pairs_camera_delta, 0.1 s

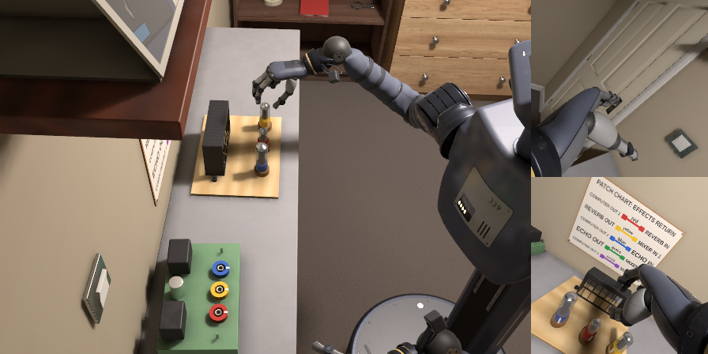R 6 -203 1456, -44 71 55, -89 -25 -38, 37, tips 15 21 124, 24 73 125, 6 73 125, -10 40 66, -21 39 60. L 75 315 843, -98 -14 15, 20 -64 74, 96, tips 15 12 123, 21 -106 124, 4 -106 125, -13 -107 122, -28 -104 102. Camera 1156, 0 -66 -75

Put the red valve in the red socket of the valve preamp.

R: position x=+1 y=+18 z=+26 rotation rx=+5.8 ry=-0.9 rz=-4.6 grip=-1 thumb thumb_x=+0 thumb_y=+1 thumb_z=+0 index index_x=+0 index_y=+0 index_z=+0 middle middle_x=+0 middle_y=+0 middle_z=+0 ring ring_x=+0 ring_y=+0 ring_z=+0 little little_x=+0 little_y=+0 little_z=+0 | L: position x=+0 y=+0 z=+0
